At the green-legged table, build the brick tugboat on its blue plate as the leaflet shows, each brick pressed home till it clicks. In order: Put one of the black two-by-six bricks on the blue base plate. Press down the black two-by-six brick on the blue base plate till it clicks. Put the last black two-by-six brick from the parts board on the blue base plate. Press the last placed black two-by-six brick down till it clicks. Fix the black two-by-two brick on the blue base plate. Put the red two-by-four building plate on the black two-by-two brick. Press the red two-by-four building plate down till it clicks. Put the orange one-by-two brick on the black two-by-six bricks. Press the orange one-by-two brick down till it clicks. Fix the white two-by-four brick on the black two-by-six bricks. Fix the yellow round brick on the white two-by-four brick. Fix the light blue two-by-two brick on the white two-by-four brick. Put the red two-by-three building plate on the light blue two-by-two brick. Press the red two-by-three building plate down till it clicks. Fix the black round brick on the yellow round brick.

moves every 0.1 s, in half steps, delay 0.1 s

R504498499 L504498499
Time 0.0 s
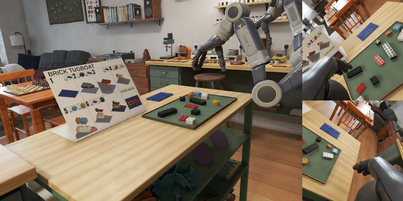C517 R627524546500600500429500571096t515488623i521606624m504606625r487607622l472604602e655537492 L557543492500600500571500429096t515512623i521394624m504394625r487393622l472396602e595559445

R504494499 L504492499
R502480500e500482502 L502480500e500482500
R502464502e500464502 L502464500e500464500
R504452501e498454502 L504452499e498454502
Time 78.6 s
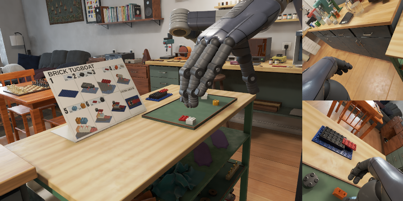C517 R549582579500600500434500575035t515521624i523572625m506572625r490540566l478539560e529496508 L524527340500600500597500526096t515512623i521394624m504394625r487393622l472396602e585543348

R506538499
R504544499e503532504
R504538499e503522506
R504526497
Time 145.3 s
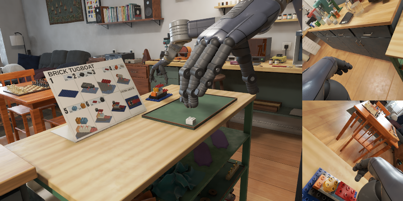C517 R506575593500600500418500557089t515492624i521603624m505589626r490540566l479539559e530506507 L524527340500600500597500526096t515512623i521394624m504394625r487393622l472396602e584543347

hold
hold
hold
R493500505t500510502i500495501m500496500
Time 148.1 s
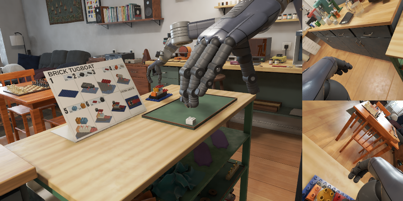C517 R500576597500600500418500557042t515518625i524575625m506575626r490540566l478539559e531507511 L524527340500600500597500526096t515512623i521394624m504394625r487393622l472396602e584543347

R527484476500510500500e490486469
R543478461500516500500e486488445
R553478450500524500500i500501500e485480436
R561482445500530500500
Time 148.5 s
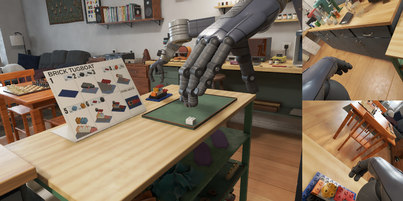C517 R505573592500600500422500563050t515515625i524580625m506580626r490540566l478539559e529505504 L524527340500600500597500526096t515512623i521394624m504394625r487393622l472396602e584543348

R562488443500532500500
R561494445498534500500
R561504447498534498500e500490431
R561514447500534498500e504496433
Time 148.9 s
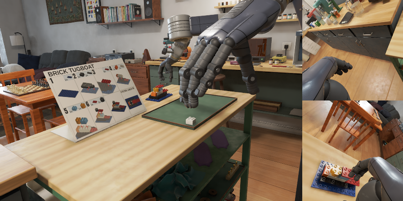C517 R518570580499600500440499580050t515514625i524580625m506580626r490540566l478539559e527502487 L524527340500600500597500526096t515512623i521394624m504394625r487393622l472396602e584543347

R561524447500534500500e507502436
R557536449498530500500
R550544454498526498500
R538538468500516498500
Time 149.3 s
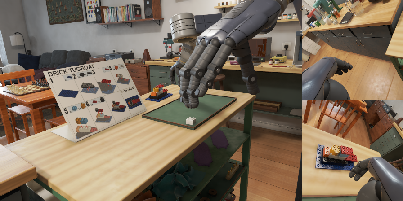C517 R531576568499600500461500592050t515514625i524580625m506580626r490540566l478539559e528502474 L524527339500600500597500526096t515512623i521394624m504394625r487393622l472396602e584543347

R525528480500506500500
R515516490
hold
hold
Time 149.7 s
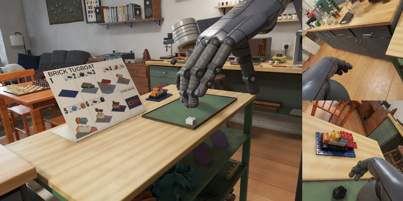C517 R536582563500600500469500595050t515514625i524580625m506580626r490540566l478539559e530507469 L524527340500600500597500526096t515512623i521394624m504394625r487393622l472396602e584543347

hold
R502498500500502500500
R502500500
R502512500
